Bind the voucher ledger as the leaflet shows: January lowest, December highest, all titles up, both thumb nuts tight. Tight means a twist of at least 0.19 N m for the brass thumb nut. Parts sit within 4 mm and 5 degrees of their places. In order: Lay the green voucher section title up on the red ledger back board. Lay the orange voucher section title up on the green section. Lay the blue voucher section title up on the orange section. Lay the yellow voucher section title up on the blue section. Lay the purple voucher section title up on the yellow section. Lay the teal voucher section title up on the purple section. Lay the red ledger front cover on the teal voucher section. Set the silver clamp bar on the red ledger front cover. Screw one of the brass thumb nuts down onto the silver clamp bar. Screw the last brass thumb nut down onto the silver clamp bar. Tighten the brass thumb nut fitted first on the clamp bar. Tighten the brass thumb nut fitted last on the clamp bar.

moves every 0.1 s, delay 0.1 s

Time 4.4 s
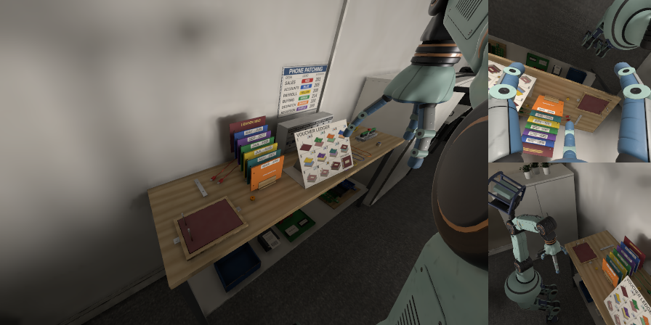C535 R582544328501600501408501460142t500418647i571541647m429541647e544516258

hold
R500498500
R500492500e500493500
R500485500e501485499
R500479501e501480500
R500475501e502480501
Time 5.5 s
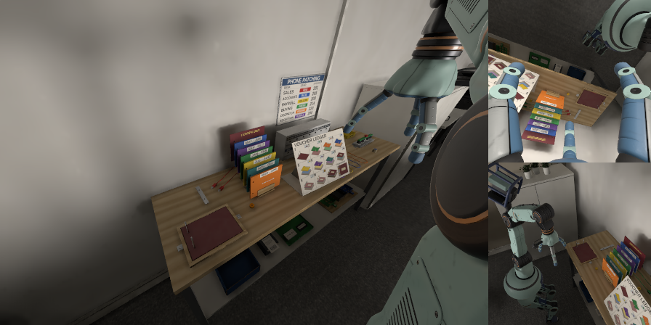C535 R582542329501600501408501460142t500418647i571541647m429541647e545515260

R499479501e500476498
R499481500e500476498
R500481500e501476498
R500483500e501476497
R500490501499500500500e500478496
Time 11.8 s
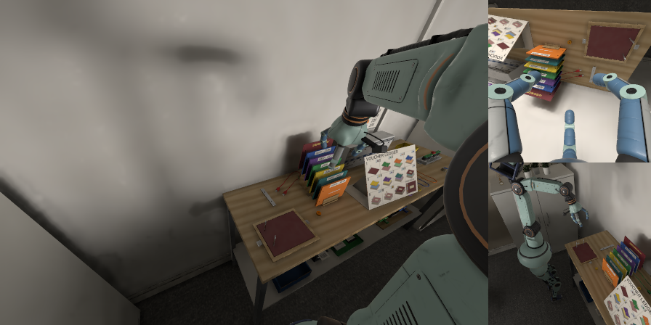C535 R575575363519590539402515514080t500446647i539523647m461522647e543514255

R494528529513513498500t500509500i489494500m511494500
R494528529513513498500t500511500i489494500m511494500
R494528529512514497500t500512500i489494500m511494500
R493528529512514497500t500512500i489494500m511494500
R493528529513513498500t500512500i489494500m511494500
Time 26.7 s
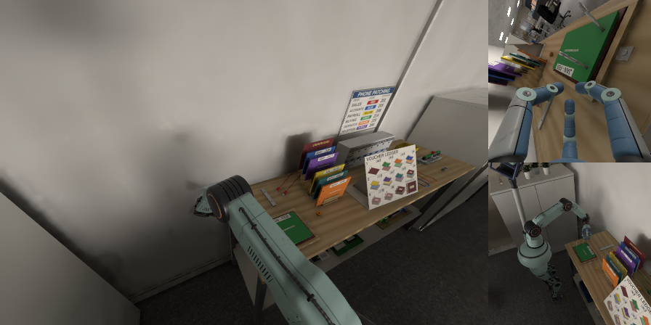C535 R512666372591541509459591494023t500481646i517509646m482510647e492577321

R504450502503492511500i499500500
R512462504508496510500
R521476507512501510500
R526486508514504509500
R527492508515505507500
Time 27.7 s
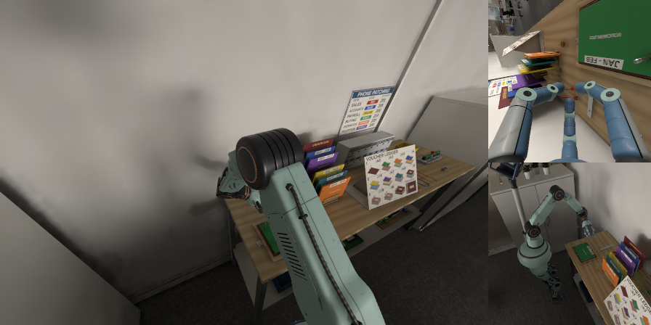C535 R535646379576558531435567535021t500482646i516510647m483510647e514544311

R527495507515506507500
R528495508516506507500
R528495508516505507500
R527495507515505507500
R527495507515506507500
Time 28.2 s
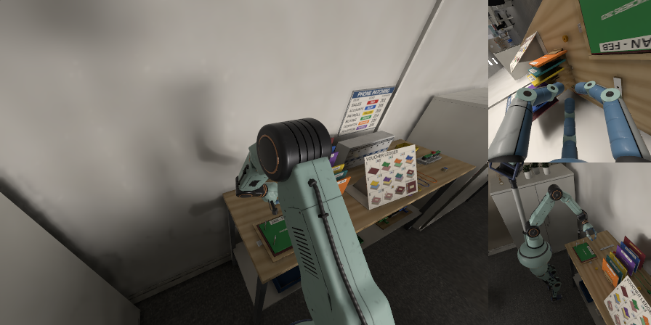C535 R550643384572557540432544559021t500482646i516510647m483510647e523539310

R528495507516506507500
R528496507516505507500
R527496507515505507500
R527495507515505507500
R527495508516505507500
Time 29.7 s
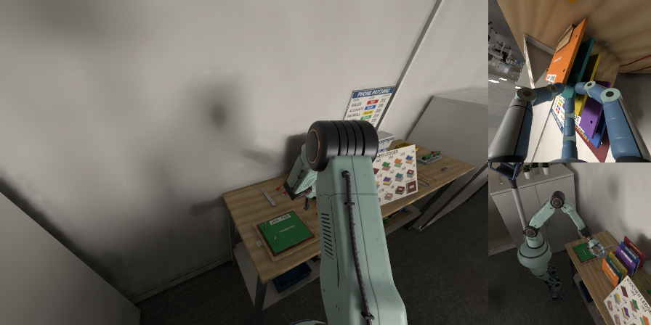C535 R593646399567549555442488581021t500482646i516510647m483510647e547542318

hold
hold
hold
R507503503
R514506507501500500500
R516507508
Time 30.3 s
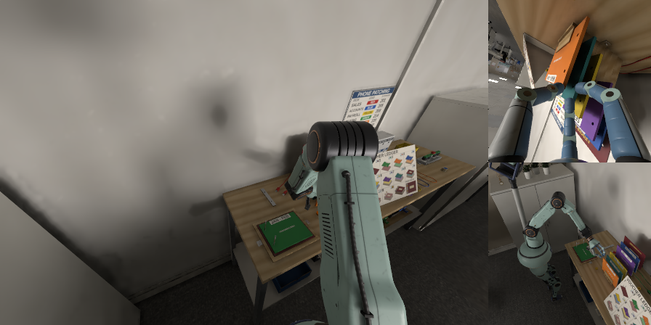C535 R597647400567549556442487581021t500482646i516510647m483510647e549544319

R515507507500500500500
R513506505
R512506505
R508504503
hold
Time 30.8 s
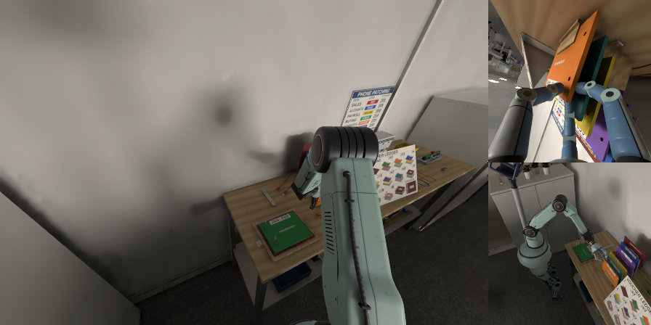C535 R603650403567549555443488581021t500482646i516510647m483510647e553547322

hold
hold
Rt500504500i496497500m505497500
R500500501
Rt500504500i496497500m505497500
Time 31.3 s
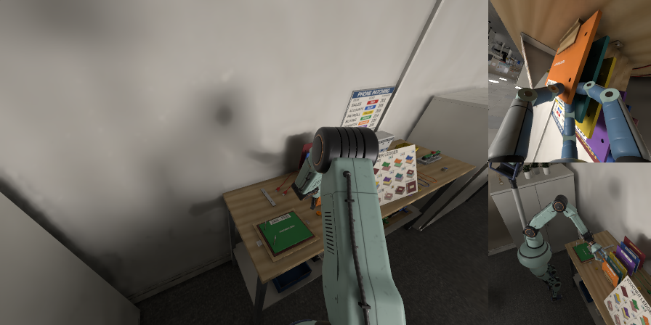C535 R603650403567549556442487581015t500484646i514508647m486508647e553547322

Ri495497500m505497499
Rt500499500i495497500m506497499
Ri495497500
Ri494496499m505496499
Ri494496499m505496500
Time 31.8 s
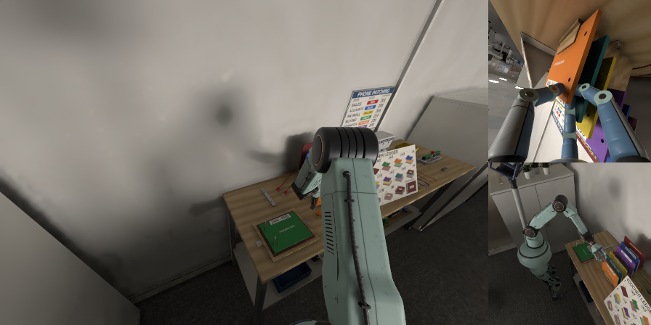C535 R603650403567549556442487581008t500483647i508505648m492505647e553547322

hold
Rt500513494i485491489m514491490
Rt500524486i472484475m527484475
Rt500532478i464479461m535480462
R500495500499500502500t500531479i465480463m534480464
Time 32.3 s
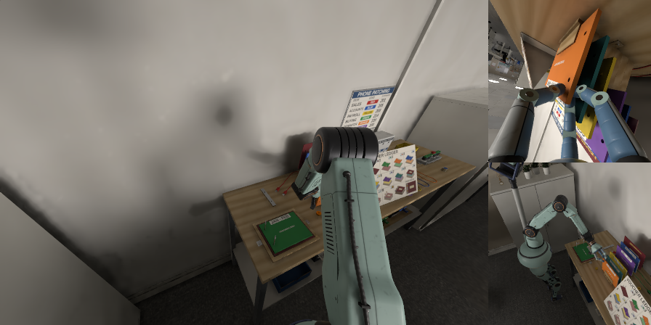C535 R603650403567549555443488581002t500485645i505503646m495503646e553547322

R499487499497500507500t500530480
R497479498495500512500i466480464m533480465
R496474497493500515500
R494473497493500516500
R493476497493499515500
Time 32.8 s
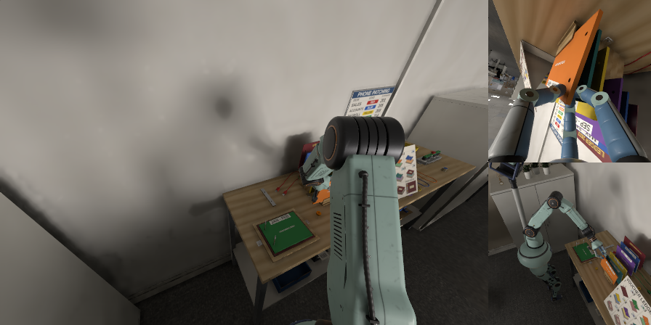C535 R601640402555567550446483583001t500486645i505503646m495503646e554537312

R493478498493499514500
R493480498494500514500
R492483497493500515500
R490484495492500516500
R486482494492500517500
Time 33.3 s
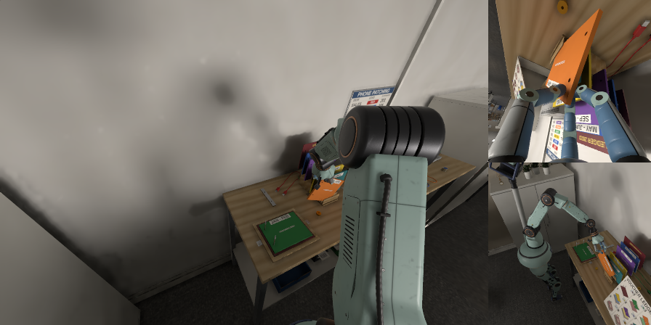C535 R596629400534585540451480585001t500486645i505503646m495503646e556531304

R479478492492499516500
R472472488492499515500
R466469484492500512500
R463469482493501509500
R459470481494501507500
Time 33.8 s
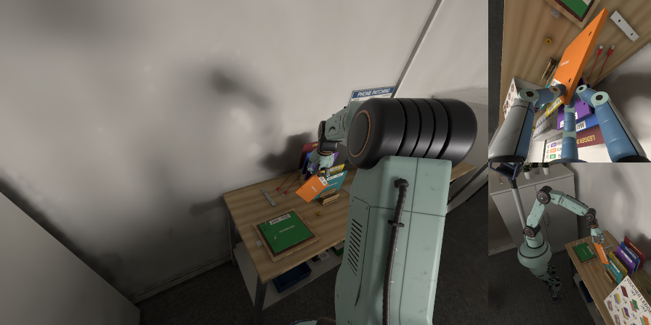C535 R580615393513595528456480588001t500485645i505503646m495503646e553526296

R458473481494500505500
R456480482492499504500
R455488483489499503500
R460496487487496500500
R467500491486491498500
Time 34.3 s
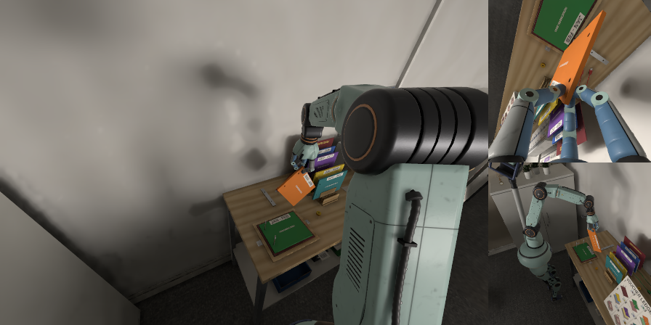C535 R557605384507599513454491588001t500485645i505503646m495503646e546524292

R474503493486489496500
R479503494487488494500
R482503496487487494500
R484503496488487493500
R485504497489487492500
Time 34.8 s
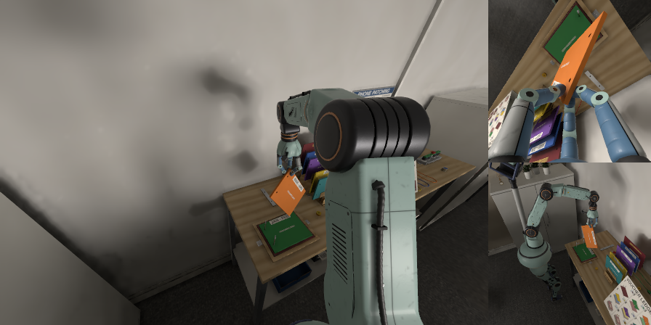C535 R545607380517598492435517574001t500485645i505503646m495503645e541529301

R485503497489488492500
R486503496490488491500
R487504496491488490500
R487504496491488489500
R487504497491488489500
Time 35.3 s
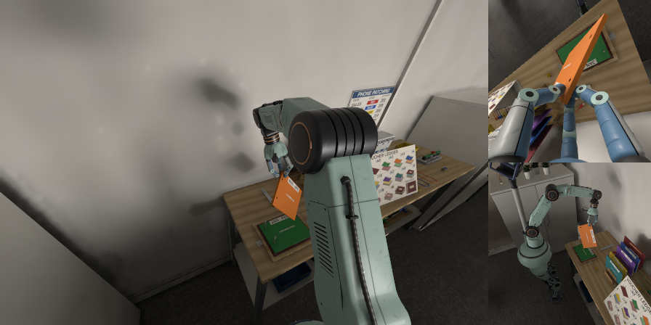C535 R538609378537591481426541553001t500485645i505503645m495503645e533534308

R486506496491489488500
R486506496491490487500
R486508495492491486500
R485511495492491486500
R486513495492491486500
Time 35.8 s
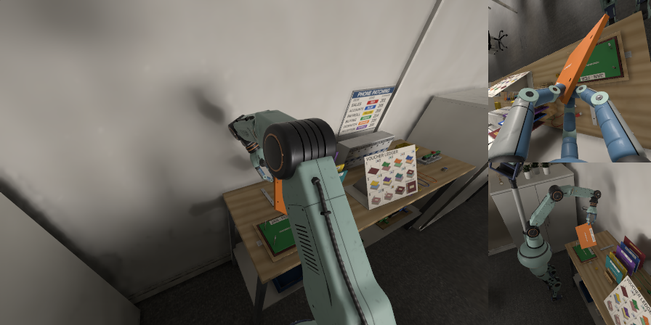C535 R531613376562575477431566530001t500485646i504503645m495503645e522542313

R486515495493491485500
R486519495494491485500
R487521495494491485500
R488524495495491484500
R490526495496492484500
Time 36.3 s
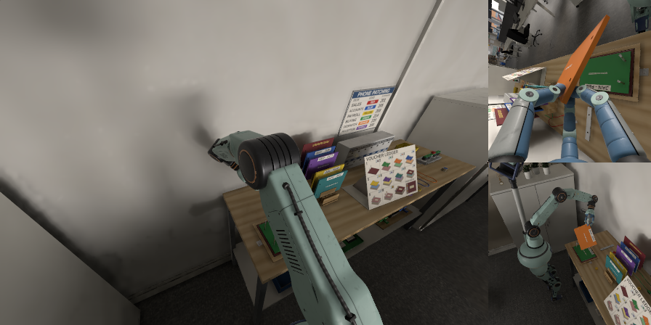C535 R525623373583552482449585511001t500485646i504503645m495503645e510552317

R491528495496493483500
R492531495496493483500
R493534496497494483500
R495537497497495482500i466480465
R498541499498496482500
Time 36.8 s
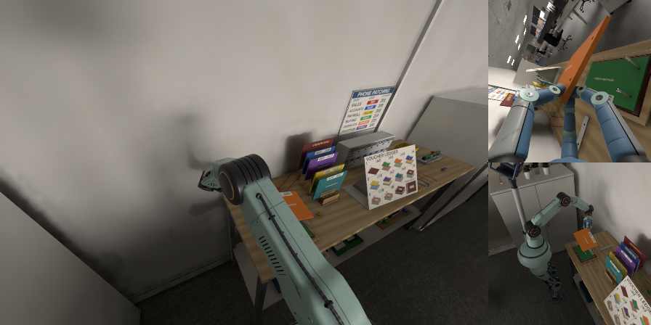C535 R521640371597522490478598500001t500485646i504503645m495503645e498572323

R500545499498497483500
R501539499499498487500
R501530499499499491500
R501516499
R501507500500500498500
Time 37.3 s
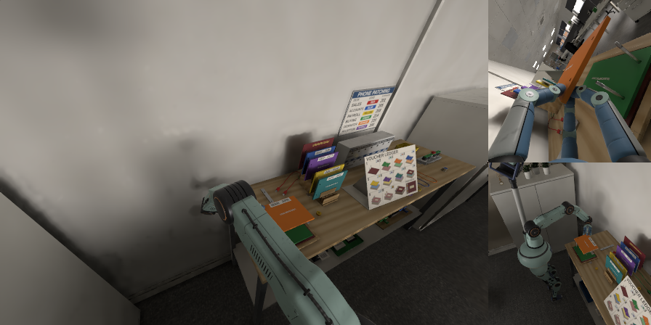C535 R521657371600502493498600498001t500485646i504503645m495503645e494594327

hold
hold
hold
R502505495
R504511491499501499500
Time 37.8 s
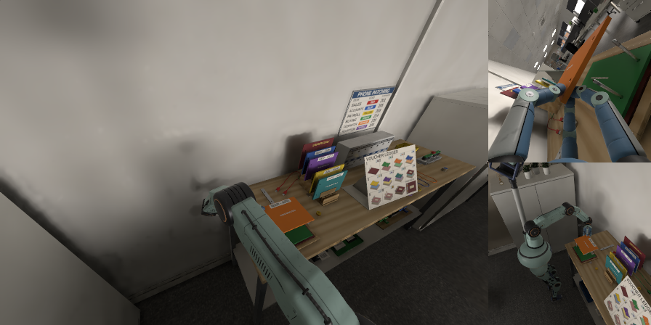C535 R521659371600501493498600498001t500485646i504503645m495503645e493595327

R504513491
R504511492
R503507495
R501502498
R500500500500501500500
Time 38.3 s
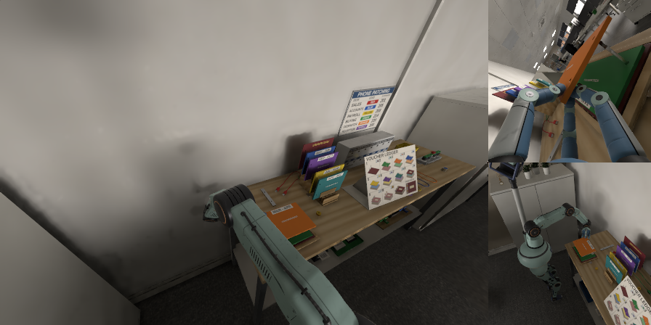C535 R523664367600501492499600497001t500485646i504503645m495503645e493597328

hold
hold
hold
R500500499499500499500
R500501499
R500503500
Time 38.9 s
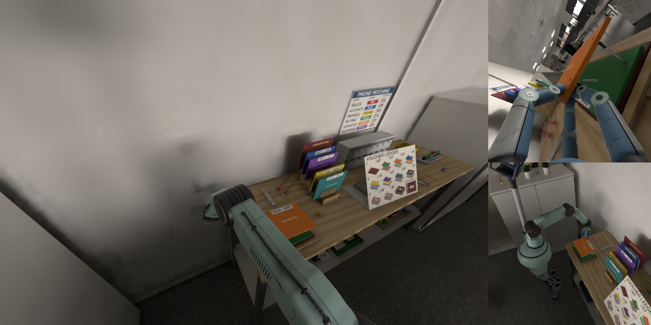C535 R523664367600501491499600497001t500485646i504503645m495503645e493597328

R500504500
R501504500
R500504500500500499500
R500504500
R500504500
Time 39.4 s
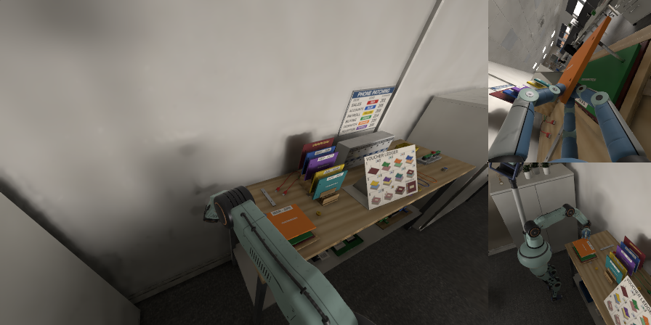C535 R523666367600501491499600497001t500485646i504503645m495503645e493600328

R500505500
R500504500
R500502500
hold
hold
